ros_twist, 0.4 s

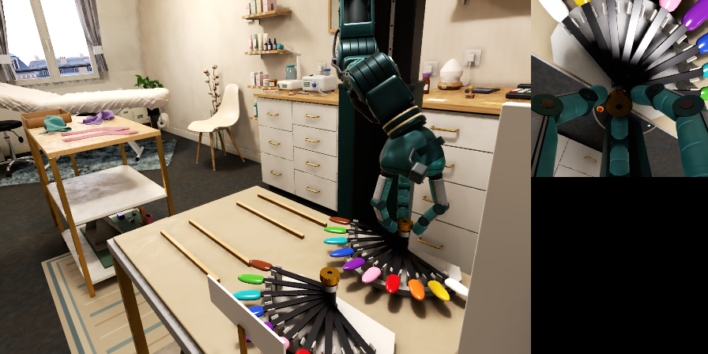R 408 265 88, 0 -1 -100, -11 -99 1, 28, tips 0 -23 153, 19 11 153, -19 11 153. Base. Camera 942 423 377, -71 -61 -35, -63 77 -6

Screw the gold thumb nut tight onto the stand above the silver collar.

twist: {linear: {x: 0.000, y: 0.001, z: -0.002}, angular: {x: 0.00, y: 0.00, z: 2.13}}
gripper: {position: 0.031}
thumb: {thumb_x: 0.000, thumb_y: 0.003, thumb_z: 0.000}
index: {index_x: 0.000, index_y: 0.000, index_z: 0.000}
middle: {middle_x: 0.000, middle_y: 0.000, middle_z: 0.000}
cmd_vel: {linear: {x: 0.000, y: 0.000}, angular: {z: 0.000}}
